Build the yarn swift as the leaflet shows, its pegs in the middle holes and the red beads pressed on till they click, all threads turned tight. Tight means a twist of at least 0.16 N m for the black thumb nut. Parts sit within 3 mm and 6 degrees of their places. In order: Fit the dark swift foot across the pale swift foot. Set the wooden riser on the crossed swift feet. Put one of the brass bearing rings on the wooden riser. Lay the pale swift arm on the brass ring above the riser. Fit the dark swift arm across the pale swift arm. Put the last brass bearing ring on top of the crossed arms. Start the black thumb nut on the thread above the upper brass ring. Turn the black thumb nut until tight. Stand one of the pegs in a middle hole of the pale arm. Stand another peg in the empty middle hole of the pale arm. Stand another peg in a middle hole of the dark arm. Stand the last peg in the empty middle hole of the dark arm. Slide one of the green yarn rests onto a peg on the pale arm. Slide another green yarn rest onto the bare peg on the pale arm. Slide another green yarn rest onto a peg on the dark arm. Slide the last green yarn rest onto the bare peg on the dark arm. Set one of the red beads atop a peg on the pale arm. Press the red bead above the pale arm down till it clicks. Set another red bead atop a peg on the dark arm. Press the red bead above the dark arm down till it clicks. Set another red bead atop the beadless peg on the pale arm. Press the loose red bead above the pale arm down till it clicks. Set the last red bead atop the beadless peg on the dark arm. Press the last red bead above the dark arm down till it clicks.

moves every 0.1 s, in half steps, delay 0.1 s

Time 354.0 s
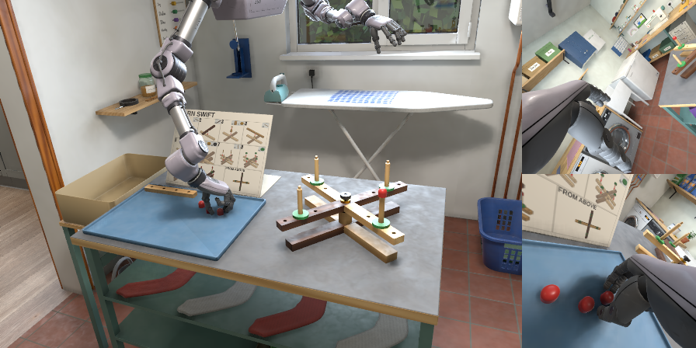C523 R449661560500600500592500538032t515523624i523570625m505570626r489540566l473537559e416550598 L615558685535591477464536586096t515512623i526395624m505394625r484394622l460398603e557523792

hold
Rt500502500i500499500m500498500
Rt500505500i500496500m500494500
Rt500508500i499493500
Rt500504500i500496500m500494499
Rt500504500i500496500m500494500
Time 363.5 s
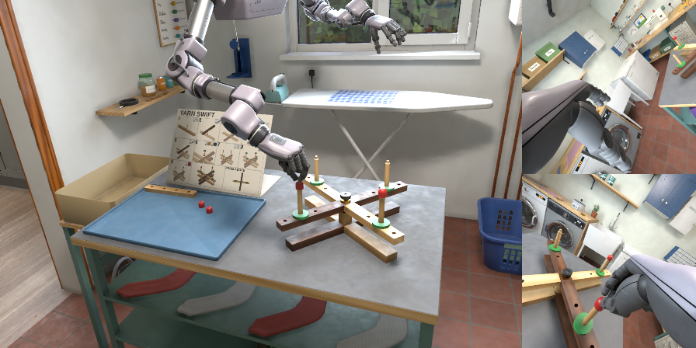C523 R513613513526597501589476461002t515538624i521556625m505555625r489540566l473538560e432550584 L615558685535591477464536586096t515512623i526395624m505394625r484394622l460398603e557523792

R498512499
R494514498
R492516497
R491516495
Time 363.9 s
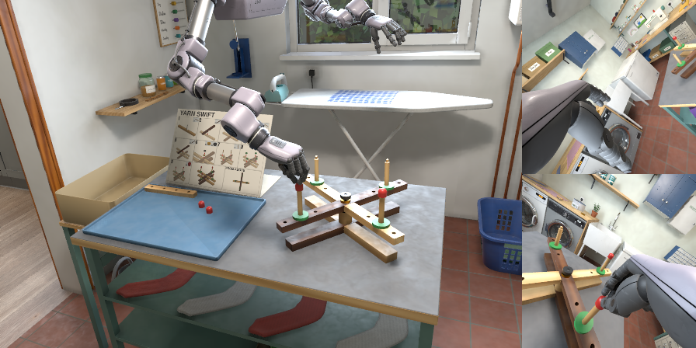C523 R512615513526597501589476461002t515538624i521556625m505555625r489540566l473538559e433550584 L615558685535591477464536586096t515512623i526395624m505394625r484394622l460398603e557523792

R492516497t501499500m500501500
R496512501
R496516507m500501501
R494522511
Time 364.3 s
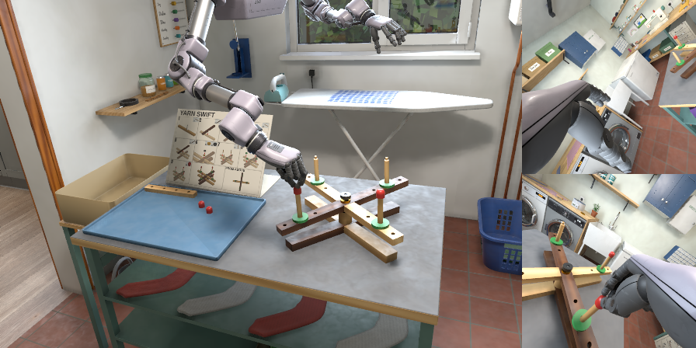C523 R511617512526596500589476461002t515538624i521556625m505555624r489540566l473538559e434550583 L615558685535591477464536586096t515512623i526395624m505394625r484394622l460398603e557523792

R494528513t500503500i500499500m500499500
R493534514t500506498i500497499m500497499r500500498l500500499
R494536517r500500497l500500498
R492542518t499504498i500494498m500493497r500500497l500500497
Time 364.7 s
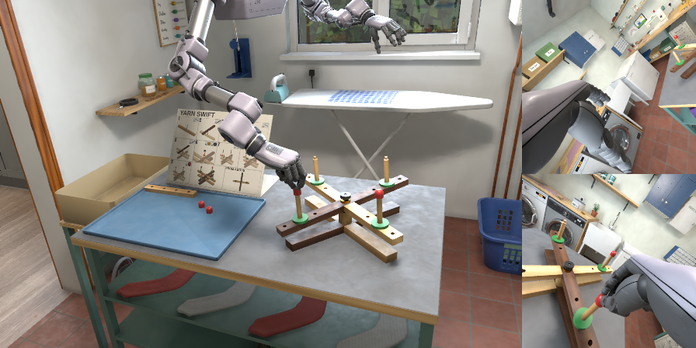C523 R510619512527596500589475461002t516541623i521557626m505559626r489540566l473538559e434550584 L615558685535591476464536586096t515512623i526395624m505394625r484394622l460398603e557523792

R491542520t499505499r500500497
R491540520i499492497m500491496r500500497l500500498
Rt500506498i499491497m500490496l500501498
Rt500507498i499490497r500501498
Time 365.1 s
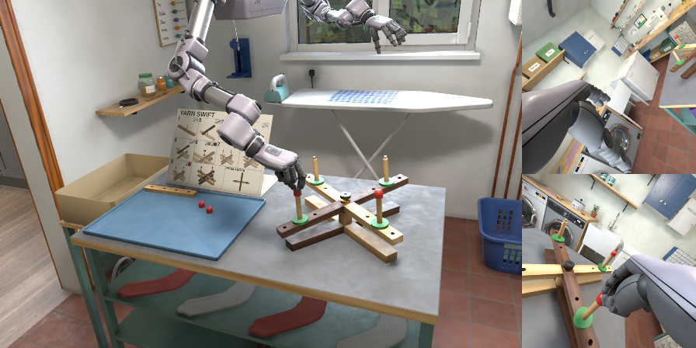C523 R510620513528596499588474461002t517544622i522560626m505561627r489540562l473538556e433551585 L615558684535591476464537586096t515512623i526395624m505394625r484394622l460398603e557523792

Ri499489496m500488495
Rt500508497i499488496
Rt500509497m500487495l500500499
Rt500510496i499487496m500486494r500500499
Rt500511496i499486496
Rt500512495i499485495m500485493l500501499
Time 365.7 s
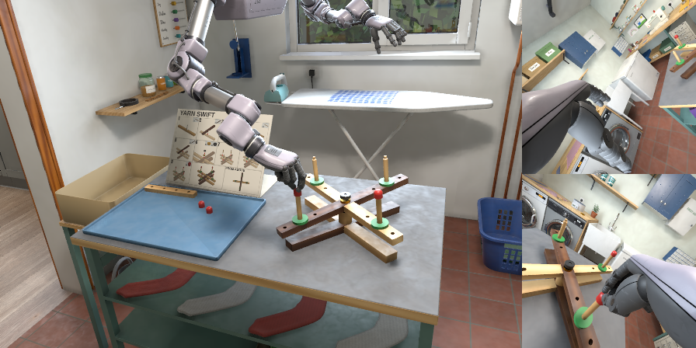C523 R510620513528596499588474461001t517545621i522561626m505562627r488541559l473539554e433551585 L615558684535591476464537586096t515512623i526395624m505394625r484394622l460398603e557523792

Rt501508497i499486495m500487494
Rt500503500i499489497m500489496
Rt500498502i499492498m500492497r500500501l500499501
R496536518
R500524513t500498501r500500502l500499502
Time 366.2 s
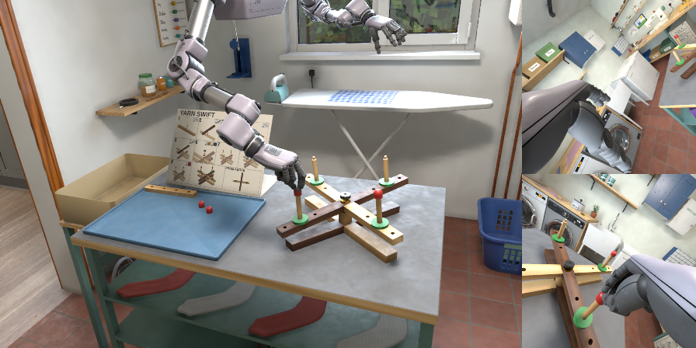C523 R510620513528596499588474461000t516546621i522561627m505562627r488541559l473539553e433551585 L615558684535591476464537586096t515512623i526395624m505394625r484394622l460398603e557523792

R504510508l500500502
R508498503
R511486499t500501500i499493498m500492497
R515478501t500503499i499493498m500493497
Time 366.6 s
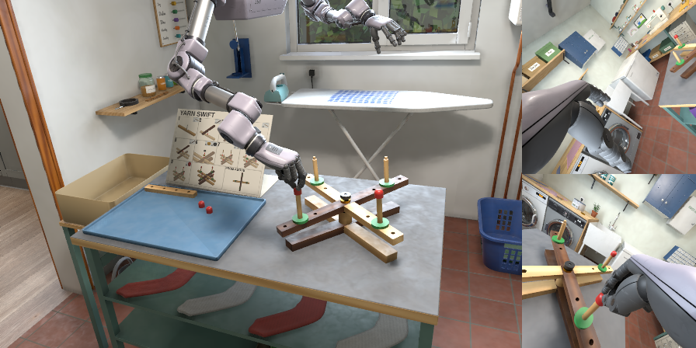C523 R510619513527596500589476461000t516543622i521558626m505560626r488541561l473539555e433550584 L615558685535591477464536586096t515512623i526395624m505394625r484394622l460398603e557523792

R516474503501500503500r500500499l500500499
R511478504501500504500t500502500i500498499
R506486502499500508500l500500498
R504492501499500510500t500495502i500502501m500502502r500499505l500499505
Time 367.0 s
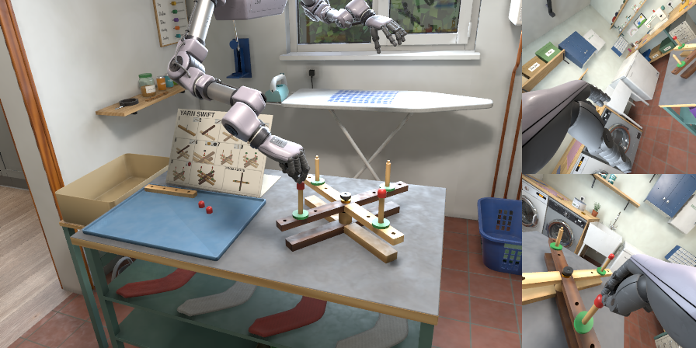C523 R513614513525597501589477461000t515544622i521554625m505553624r488541560l473539555e433550584 L615558685535591477464536586096t515512623i526395624m505394625r484394622l460398603e557523792

R504496499500500513500i500501500l500499505
R504498499500500513500m500502501r500499505
R504498499500500513500
R502498501500500513500
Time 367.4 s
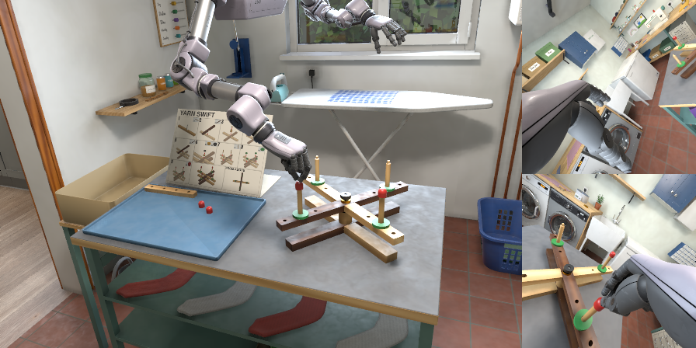C523 R514613513517599500591485461001t515539624i521555625m505555626r489540565l473538559e436551584 L615558685535591477464536586096t515512623i526395624m505394625r484394622l460398603e557523792

R502498501500498513500t500499500
R504498499498498512500
R504498499498500512500
R504498501500500513500
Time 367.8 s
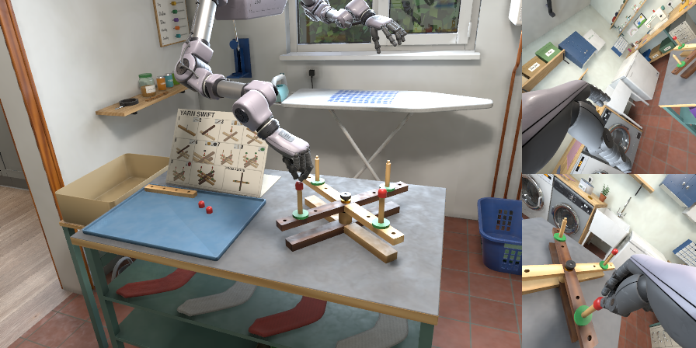C523 R514612513508600500592493462002t515538624i521555625m505556625r489540566l473538559e439552584 L615558685535591477464536586096t515512623i526395624m505394625r484394622l460398603e557523792

R503498499501500511500
R503498499500500506500
hold
hold
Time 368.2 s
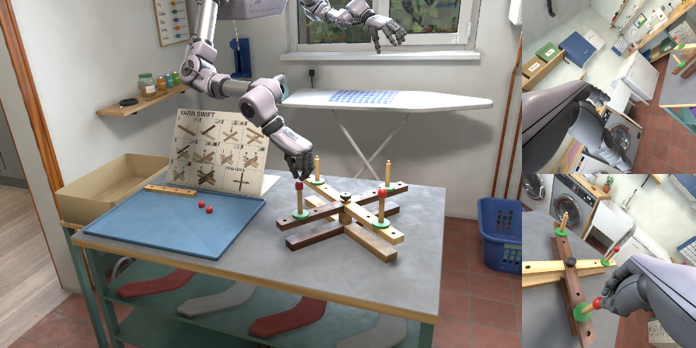C523 R514612513501600500592499461003t515538624i521555625m505556625r489540566l473538559e442553585 L615558685535591477464536586096t515512623i526395624m505394625r484394622l460398603e557523792

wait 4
R500502500
hold
R500502500
hold
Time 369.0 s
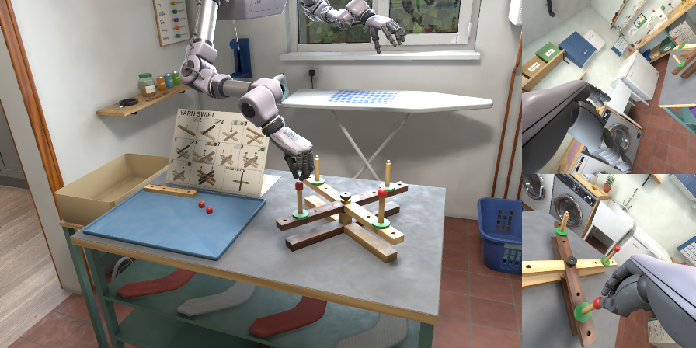C523 R514612513500600500592500461003t515538624i521555625m505556625r489540566l473538559e442554585 L615558685535591477464536586096t515512623i526395624m505394625r484394622l460398603e557523792

hold
Ri500501501
Rt500496500i500504501m500504500
Rt500493500i501507500m500507500
Rt500490500i501510500m500510500
Rt500489500i501511500m500511500
Rm500507500
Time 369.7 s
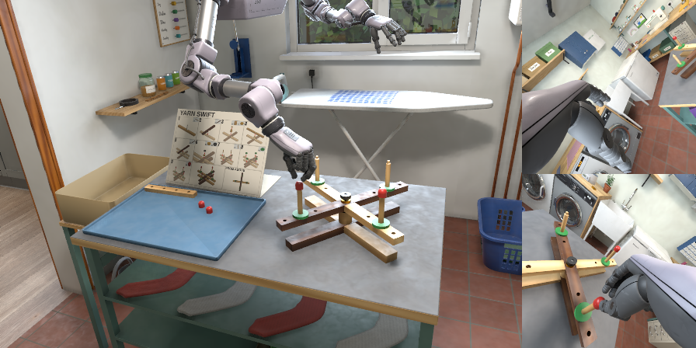C523 R514612513501600500592500461016t515531624i522563625m505563625r489540566l473538559e442554585 L615558685535591477464536586096t515512623i526395624m505394625r484394622l460398603e557523792

hold
hold
hold
R499508502
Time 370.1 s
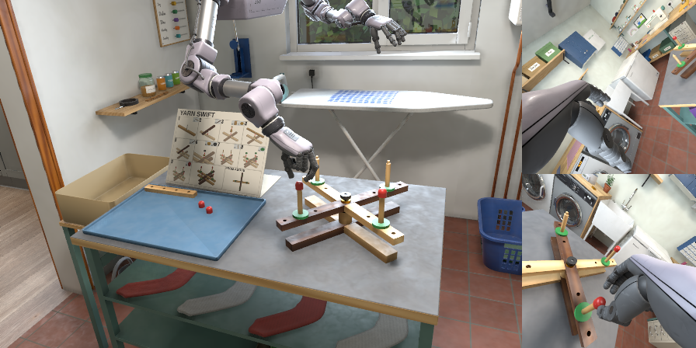C523 R514612513501600500592500461031t515524624i523570626m505570625r489540566l473538559e442554585 L615558685535591477464536586096t515512623i526395624m505394625r484394622l460398603e557523792

R497518503
R497526503
R497530501
R500522500
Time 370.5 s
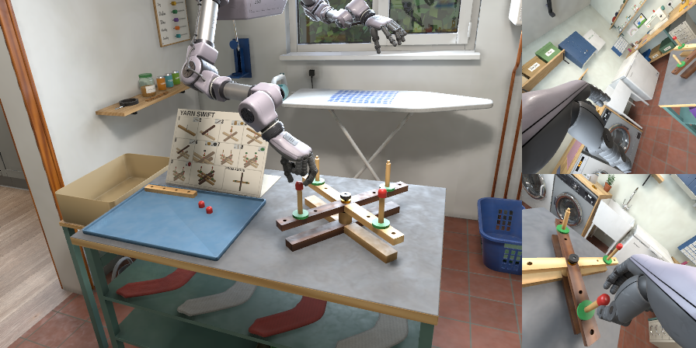C523 R514616514501600500592500461031t515524624i523570626m505570625r489540566l473538559e443554586 L615558685535591477464536586096t515512623i526395624m505394625r484394622l460398603e557523792

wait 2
R500500500
hold
Rt500503500i500497500m500498500
Rt500506500i499494500m500495500
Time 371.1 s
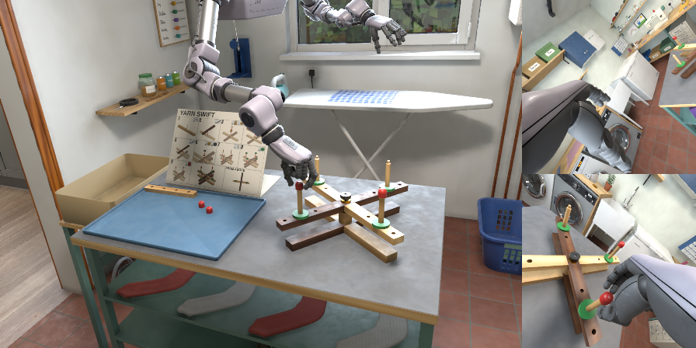C523 R514618514501600500592500461031t515524624i523570626m505570625r489540566l473538559e444555586 L615558685535591477464536586096t515512623i526395624m505394625r484394622l460398603e557523792

Rt500506500m500495500
Rt500505500i499494500m500495500
Rt500504500i500495500m500495500
Rt500501500i500498500m500499500
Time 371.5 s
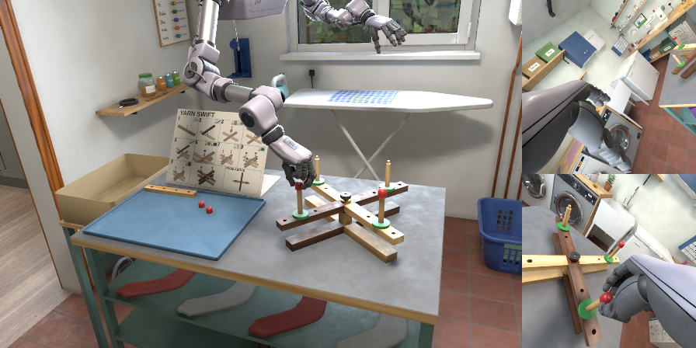C523 R514618514501600500592500461019t515530625i522564626m505564625r489540566l473538559e444555586 L615558685535591477464536586096t515512623i526395624m505394625r484394622l460398603e557523792

Rt500506498i500497499m500498499r500500499l500500499
Rt501512496i500495498m500495497r500500497l500500497
R500498500t501514496i500494498m500494497
R500492500t501512496r500500497l500500498
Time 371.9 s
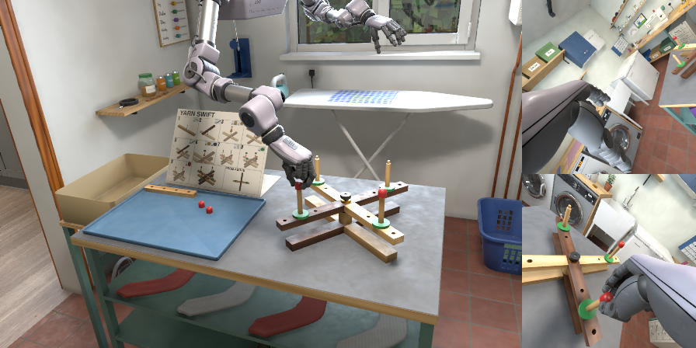C523 R514618514501600500592500461016t515531624i522561626m505563625r489540566l473538559e444555586 L615558685535591477464536586096t515512623i526395624m505394625r484394622l460398603e557523792

R498486499t501513496i499493498m500493498r500500497l500500498
R495488496501500496500t501511497i500494498m500494498r500500497l500500498
R491494495504500493500t501508498i500495498r500500497l500500498
R489498494505500491500r500501497l500501498
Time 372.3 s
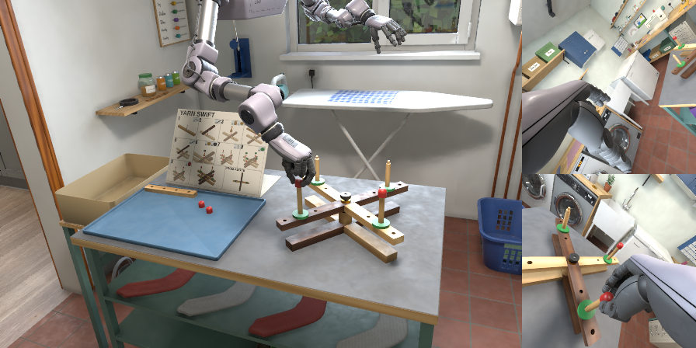C523 R513616514501600500592499461014t515532624i522561625m505563625r489540561l473538555e443554586 L615558685535591477464536586096t515512623i526395624m505394625r484394622l460398603e557523792

R493500496504500493500i500496499m500495498r500501497l500501498
R497500497504500495500l500501498
hold
Rr500501499l500501499
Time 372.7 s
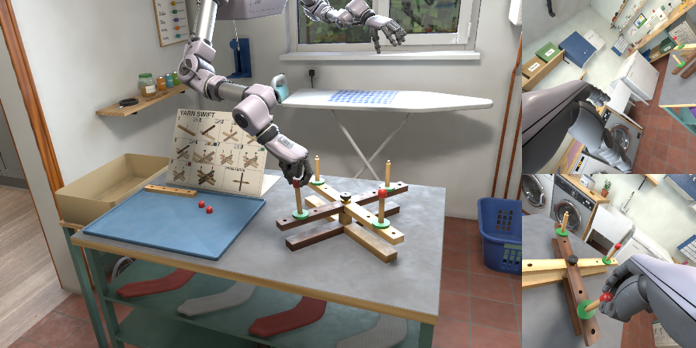C523 R512616513506600504592496461015t515532624i522561625m505562625r488541557l473539552e441552584 L615558685535591477464536586096t515512623i526395624m505394625r484394622l460398603e557523792

hold
hold
R504500501497500503500
R508502501496500507500
R512502502495500509500
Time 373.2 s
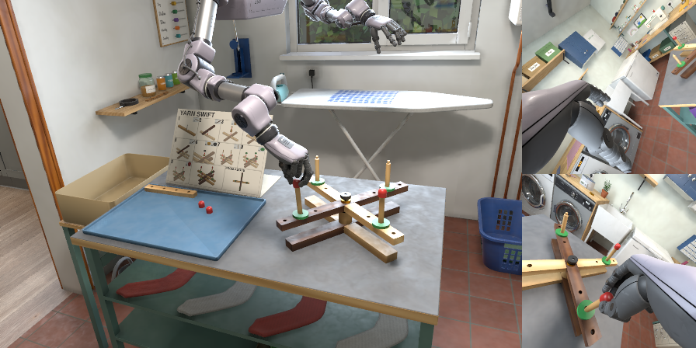C523 R512616513506600503592496461015t515532624i522561625m505562625r488542556l472540551e441553584 L615558685535591477464536586096t515512623i526395624m505394625r484394622l460398603e557523792

R511504499495500509500
R508508501
R504514501
hold
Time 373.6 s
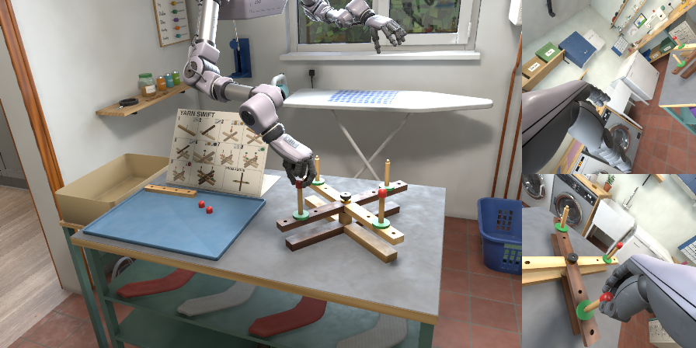C523 R514617513501600500592499461015t515532624i522561625m505562625r488542556l472540551e445555585 L615558685535591477464536586096t515512623i526395624m505394625r484394622l460398603e557523792

hold
hold
hold
hold
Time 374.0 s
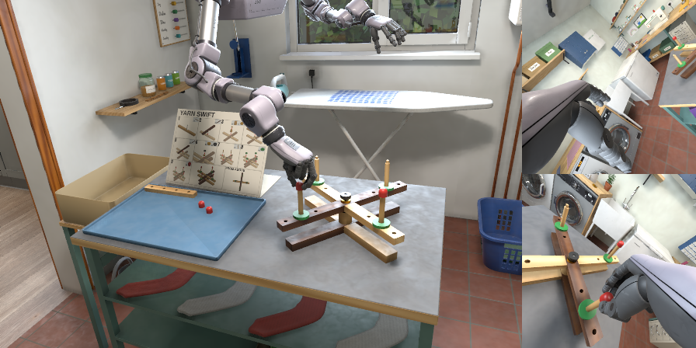C523 R514618513500600500592500461015t515532624i522561625m505562625r488542556l472540551e445555586 L615558685535591477464536586096t515512623i526395624m505394625r484394622l460398603e557523792

hold
R499500497
hold
hold
